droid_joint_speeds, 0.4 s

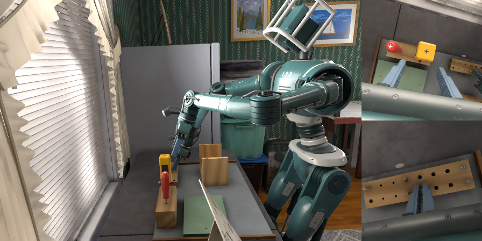R joints 80 21 -121 71 -121 42 -105, 599 -145 801, 45 -1 -89, -1 -100 0, 6. L joints 85 35 -87 90 67 -77 57, 584 156 1005, 39 0 -92, 0 -100 0, 66. Torso joints 446. Base. Camera 555 1122 1351, 0 -97 -23, -100 1 -4

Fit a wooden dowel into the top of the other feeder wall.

[0.10, 0.05, 0.02, 0.13, 0.04, 0.08, -0.01, 1.00, -0.17, -0.08, -0.08, 0.24, -0.28, 0.19, 0.10, 0.80, 0.000, 0.000, 0.000, 0.000]
